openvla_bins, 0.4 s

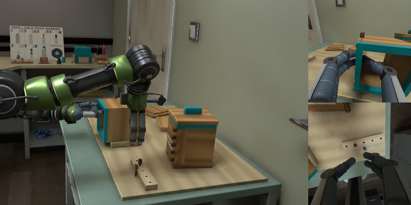R -56 104 963, -5 98 19, 22 20 -96, 18, tips 0 -18 145, 12 17 146, -12 17 147. L -190 27 1229, 90 -7 44, 44 29 -85, 5, tips 0 11 143, 12 -11 145, -12 -11 145. Base. Camera 1296, 6 -96 -28

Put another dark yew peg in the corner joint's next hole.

131 137 121 125 125 126 38 128 128 128 128 128 128 128 128 128 128 128 128 128 128 128 0 128 128 128 128 128 128 128 128 128 128 128 128
